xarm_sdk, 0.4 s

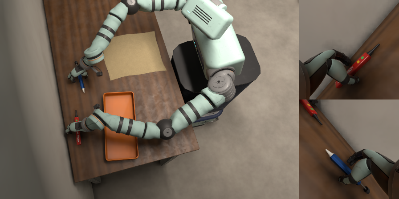R 735 -27 12, 0 0 -100, 100 9 0, 46, tips 13 10 104, 18 68 105, 3 68 105. L 785 232 15, 10 -1 -99, -99 6 -10, 45, tips 13 -11 104, 18 -69 105, 4 -69 106. Base. Camera 633 564 1234, -17 -31 -93, -97 23 9
right.set_servo_cartesian([735.5, -27.3, 11.9, -180.0, -0.1, 95.4])
right.set_gripper_position(481)
right.move_thumb(12.6, 10.2, 104.5)
right.move_index(17.7, 68.3, 105.1)
right.move_middle(3.5, 68.4, 104.8)
left.set_servo_cartesian([784.6, 232.0, 14.9, -174.2, -0.2, -93.8])
left.set_gripper_position(478)
left.move_thumb(12.7, -10.6, 104.2)
left.move_index(17.7, -68.6, 105.1)
left.move_middle(3.5, -68.6, 105.7)
base.move(0.0, 0.0, 0.0)

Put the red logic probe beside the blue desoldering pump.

right.set_servo_cartesian([735.9, -26.8, 14.0, -180.0, -0.2, 95.3])
right.set_gripper_position(354)
right.move_thumb(12.7, 16.5, 104.5)
right.move_index(17.7, 60.1, 105.1)
right.move_middle(3.5, 61.9, 104.8)
left.set_servo_cartesian([785.5, 232.8, 15.9, -174.1, -0.2, -93.7])
left.set_gripper_position(342)
left.move_thumb(12.7, -16.7, 104.3)
left.move_index(17.7, -60.3, 105.2)
left.move_middle(3.6, -60.2, 105.1)
base.move(0.0, 0.1, 0.0)
